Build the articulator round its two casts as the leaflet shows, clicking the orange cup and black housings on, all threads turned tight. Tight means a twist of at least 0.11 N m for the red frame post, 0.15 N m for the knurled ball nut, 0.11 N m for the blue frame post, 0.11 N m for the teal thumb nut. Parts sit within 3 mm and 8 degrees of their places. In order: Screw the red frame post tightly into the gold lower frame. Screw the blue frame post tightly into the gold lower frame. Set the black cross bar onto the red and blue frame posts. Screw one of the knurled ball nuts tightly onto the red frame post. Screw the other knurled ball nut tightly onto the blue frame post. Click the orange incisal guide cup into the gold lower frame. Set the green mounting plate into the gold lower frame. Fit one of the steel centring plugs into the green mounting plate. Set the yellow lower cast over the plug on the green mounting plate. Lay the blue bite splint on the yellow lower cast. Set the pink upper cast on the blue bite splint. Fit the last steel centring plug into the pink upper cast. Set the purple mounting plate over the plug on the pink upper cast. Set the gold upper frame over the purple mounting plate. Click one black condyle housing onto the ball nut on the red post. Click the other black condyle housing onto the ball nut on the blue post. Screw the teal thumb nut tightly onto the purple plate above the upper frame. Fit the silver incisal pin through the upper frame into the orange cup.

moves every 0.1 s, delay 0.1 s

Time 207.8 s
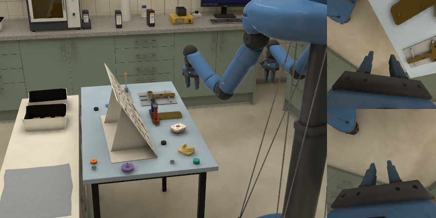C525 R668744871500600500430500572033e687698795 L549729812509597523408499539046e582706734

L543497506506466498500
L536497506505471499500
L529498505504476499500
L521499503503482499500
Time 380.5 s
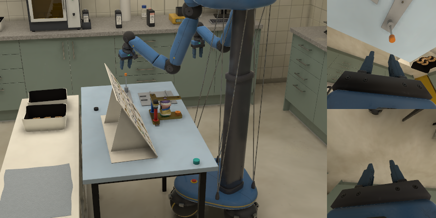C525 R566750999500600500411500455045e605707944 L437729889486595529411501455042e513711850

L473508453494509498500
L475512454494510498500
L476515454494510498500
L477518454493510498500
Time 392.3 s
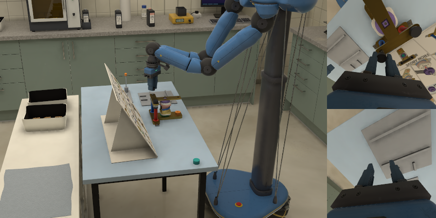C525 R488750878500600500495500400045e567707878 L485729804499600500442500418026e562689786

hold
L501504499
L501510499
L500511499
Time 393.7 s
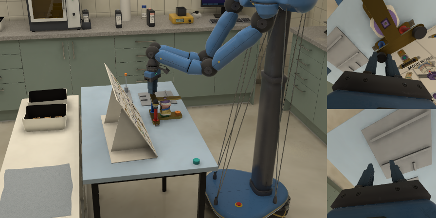C525 R488750878500600500494500400045e567707878 L486734803499600500442500418026e563690785

L501502500499499498500
L500502500
L500502500
L500503500
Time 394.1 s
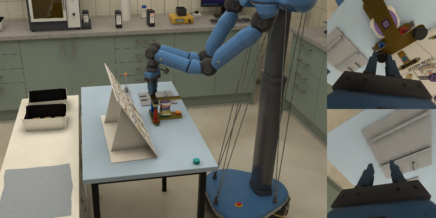C525 R488750878500600500494500400045e567707878 L486735803501600499443500418026e562690786

L500503500
L500504500
L501505500
L501506500
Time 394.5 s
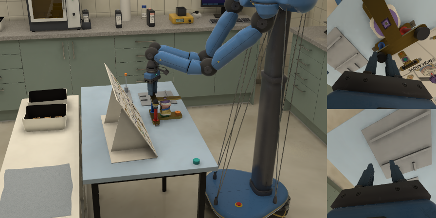C525 R488750878500600500494500400045e567707878 L486736803501600499443500418026e562690786

L501508500
L501509500
L501510500
hold
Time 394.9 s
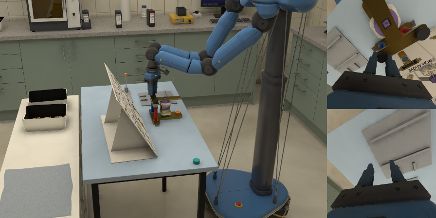C525 R489750878500600500494500400045e567707878 L486737803500600499443500418027e562690786

hold
L501506499
L501503499
L501501500
L501500500
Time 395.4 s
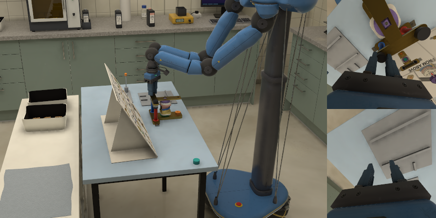C525 R488750878500600500494500400045e567707878 L486737803501600499443500418026e562690786

hold
hold
L501500500500500500519
hold
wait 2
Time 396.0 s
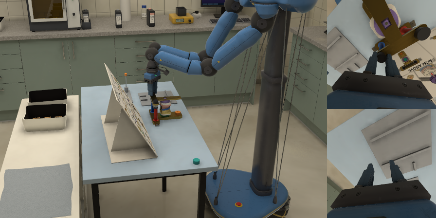C525 R488750878500600500494500400045e566707878 L486737803501600499443500418026e562690786

hold
L500499500
hold
hold
L500496499
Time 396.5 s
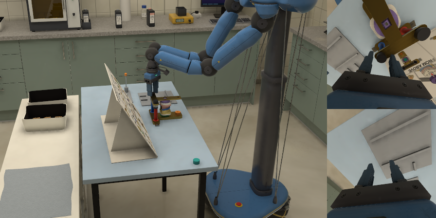C525 R488750878500600500494500400045e567707878 L486737803501600499443500418045e562690786

L500489499
L501486495
L502488488500499500500
L502492478500498500500
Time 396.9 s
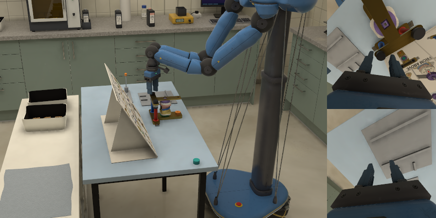C525 R488750878500600500494500400045e567707878 L486732802501600499443500418045e562690785

L502496468500497500500
L504499459500496500500
L505500452500495500500
L505500449500495500500
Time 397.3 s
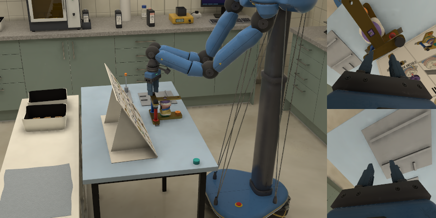C525 R488750878500600500494500400045e567707878 L487731789501600500447500415045e563692779

L506500449500494499500
L508502449500494500500
L509505450500495500500
L511508450499495500500
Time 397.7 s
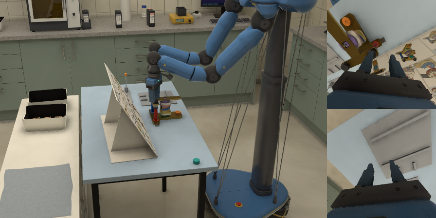C525 R488750878500600500494500400045e567707878 L490732763501600500455501411045e567695766

L512510451499495500500
L514512452500495500500
L516512452500494500500
L517512452500494500500
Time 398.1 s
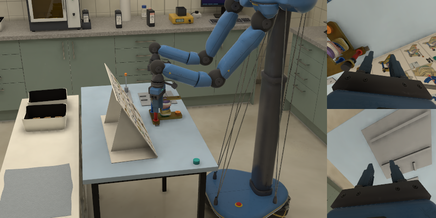C525 R488750878500600500494500400045e567707878 L496736741501600501463501407045e571697758

L519512453499495500500
L521512454499495500500
L522512456500494500500
L524512456500494500500
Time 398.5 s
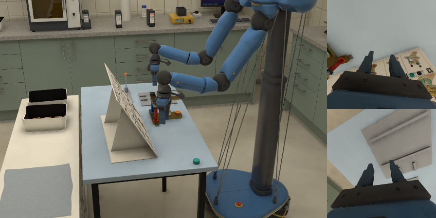C525 R488750878500600500494500400045e567707878 L504742720501600500471501404045e576699750

L526512457499495500500
L528512458499495500500
L529511459500495500500
L530511459500495500500
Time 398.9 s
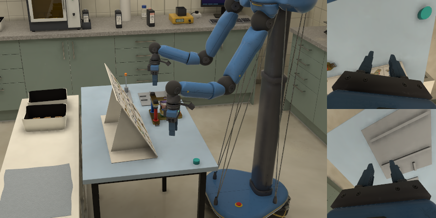C525 R488750878500600500494500400045e567707878 L516747701500600500479501402045e582700743

L531512460499495500500
L530511462499495500500
L529510465500495500500
L526509469500496500500
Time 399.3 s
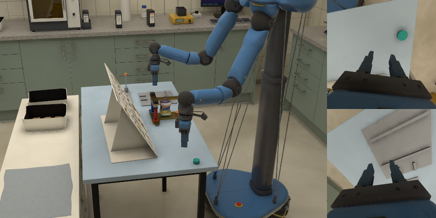C525 R488750878500600500494500400045e567707878 L529753683500600501486501401045e588700736

L522507474499496500500
L517505480499497500500
L513504486500498500500
L507502491
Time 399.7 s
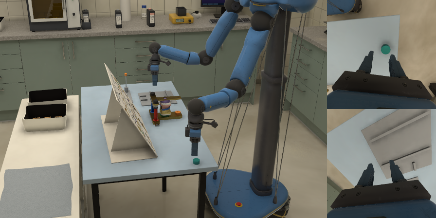C525 R488750878500600500494500400045e567707878 L538756672500600501492501400045e591700732

L503501496
hold
hold
hold
hold
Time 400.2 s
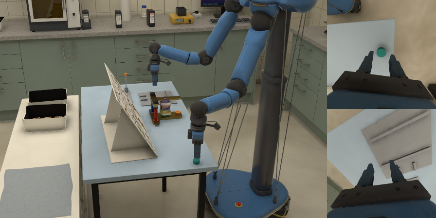C525 R488750878500600500494500400045e567707878 L539756671500600500492500400045e591699732

hold
L499506501
L498513501
L499517500
L500517500
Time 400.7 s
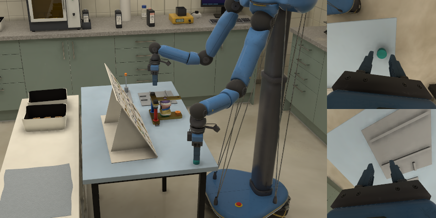C525 R488750878500600500494500400045e567707878 L539760671500600501492501400045e590699732

L500515500
L500510500499500500500
L500505500
hold
